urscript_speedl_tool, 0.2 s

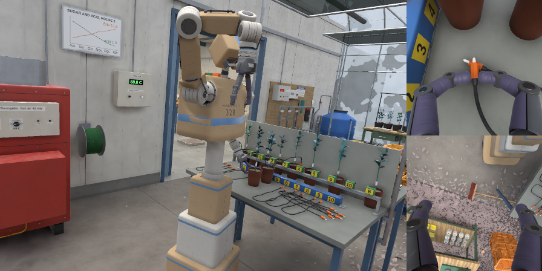R 141 43 956, 0 100 0, 52 0 86, 126, tips 0 -74 146, 0 74 147. L 388 597 1846, 48 78 -40, -64 0 -77, 7, tips 0 13 129, 0 -11 130. Base. Camera 625, 2 18 98, 100 -9 0

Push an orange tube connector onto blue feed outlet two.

speedl(in_tool([-0.002, 0.001, 0.000, 0.00, 0.00, 0.00]), a=5) # right
rq_move(0) # right
set_thumb([0.000, 0.000, 0.000]) # right
set_index([0.000, 0.000, 0.000]) # right
speedl(in_tool([-0.012, -0.015, -0.027, -0.58, -0.71, 0.89]), a=5) # left
rq_move(255) # left
set_thumb([0.000, -0.020, -0.020]) # left
set_index([0.000, 0.025, -0.035]) # left
set_base([0.000, 0.000, 0.00])
